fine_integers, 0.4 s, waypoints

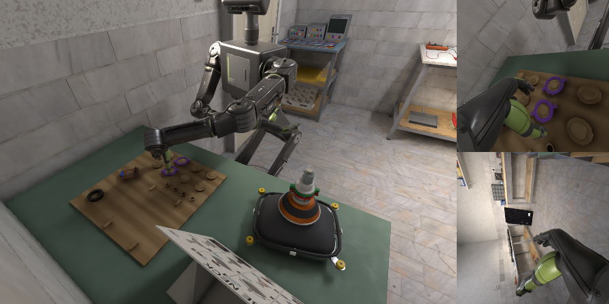R 15 256 173, -93 11 34, -12 80 -59, 96, tips 15 -12 123, 21 106 124, 4 106 125, -13 107 122, -28 104 102. L 550 78 65, -1 -2 -100, 34 94 -2, 82, tips 15 2 124, 24 -95 125, 6 -95 125, -10 -41 66, -22 -39 59. Base. Camera 753 774 650, -47 -63 -62, -79 62 -3
1460,25638,17315,-4775,-11440,4931,9600,1496,-1205,12306,2110,10566,12423,396,10634,12532,-1254,10670,12162,-2815,10437,10222,55041,7765,6540,-5406,-30906,306,8190,1466,172,12420,2373,-9540,12530,605,-9497,12513,-1010,-4051,6644,-2166,-3929,5936,0,0,0

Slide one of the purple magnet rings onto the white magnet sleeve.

1456,25642,17309,-4767,-11442,4924,9600,1492,-1200,12307,2112,10562,12425,393,10631,12533,-1256,10666,12164,-2816,10434,10224,54918,7951,6599,-5385,-30916,316,8214,1475,225,12417,2368,-9618,12521,601,-9514,12513,-1014,-4067,6649,-2090,-3934,5891,2,-2,1
